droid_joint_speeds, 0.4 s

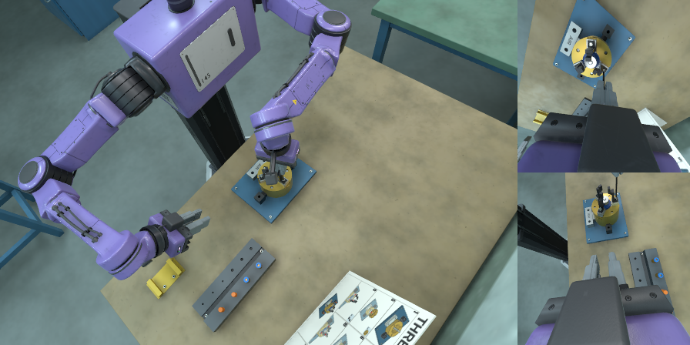R joints 136 104 50 111 -19 -107 -43, 384 -354 192, 0 71 -70, 100 0 0, 20. L joints 85 -4 103 77 -53 -127 -122, 447 -119 177, 0 0 -100, 92 40 0, 3. Torso joints 789. Base. Camera 715 -342 898, -38 22 -90, 74 66 -15

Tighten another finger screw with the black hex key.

[0.00, 0.00, 0.01, 0.00, 0.01, -0.01, 0.01, 0.79, 0.36, 0.06, -0.39, 0.01, 0.18, 0.48, 1.91, 1.00, -0.003, 0.000, 0.000, 0.000]
